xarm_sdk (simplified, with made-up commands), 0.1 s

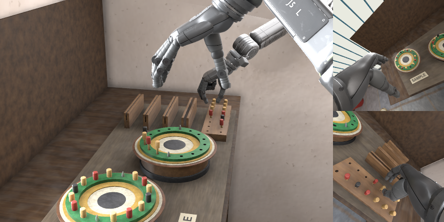R 406 -372 96, 3 0 -100, 99 13 3, 27, tips 15 26 124, 23 68 125, 6 68 125, -10 40 66, -21 39 59. L 412 317 395, 0 0 -100, -100 5 0, 96, tips 15 12 123, 21 -106 124, 4 -106 125, -13 -107 122, -28 -104 102. Base. Camera 347 998 620, 15 -91 -39, -99 -16 0
right.set_servo_cartesian([406.2, -371.9, 96.3, 178.2, 0.1, 97.3])
right.set_gripper_position(240)
right.move_thumb(14.9, 25.8, 123.9)
right.move_index(23.3, 67.8, 125.4)
right.move_middle(6.1, 68.0, 125.0)
right.move_ring(-9.7, 40.3, 65.5)
right.move_little(-21.1, 39.0, 59.2)
left.set_servo_cartesian([412.3, 317.3, 395.1, -180.0, -0.2, -92.8])
left.set_gripper_position(850)
left.move_thumb(15.1, 12.0, 123.1)
left.move_index(21.1, -105.7, 124.2)
left.move_middle(4.0, -106.2, 125.3)
left.move_ring(-12.5, -106.9, 121.5)
left.move_little(-28.1, -104.4, 102.2)
base.move(0.0, 0.0, 0.0)

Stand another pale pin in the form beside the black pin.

right.set_servo_cartesian([402.8, -378.9, 87.2, 178.3, 0.2, 97.2])
right.move_thumb(15.0, 26.0, 124.4)
right.move_middle(6.4, 68.3, 125.0)
right.move_ring(-9.8, 40.6, 65.1)
right.move_little(-20.8, 39.0, 59.3)
left.set_servo_cartesian([412.9, 317.4, 394.9, -180.0, -0.2, -92.9])
